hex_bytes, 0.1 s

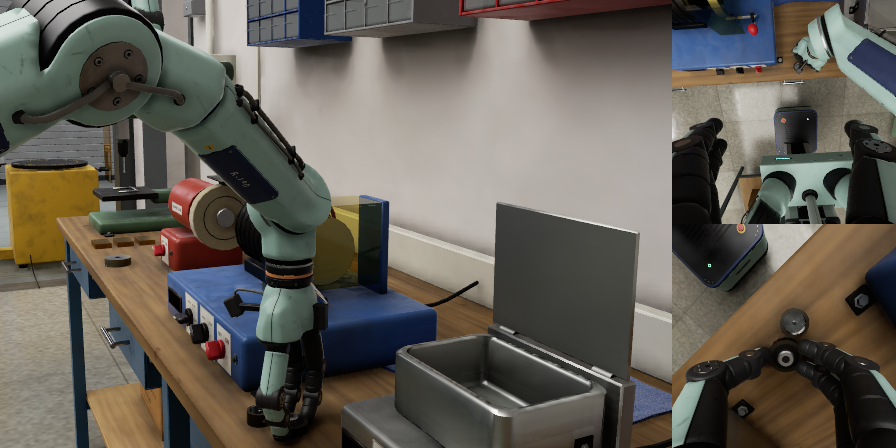R -56 412 879, 0 100 0, 31 0 95, 31, tips 0 -27 176, 15 27 177, -15 27 178. L -243 -21 906, 0 100 0, 45 0 -89, 152, tips 0 92 177, 15 -91 178, -15 -91 178. Camera 433, 0 18 98, 100 -1 0

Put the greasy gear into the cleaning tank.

80280076E800800800E3E800800800800800800800800800800800800800800800000800800800800800800800800800
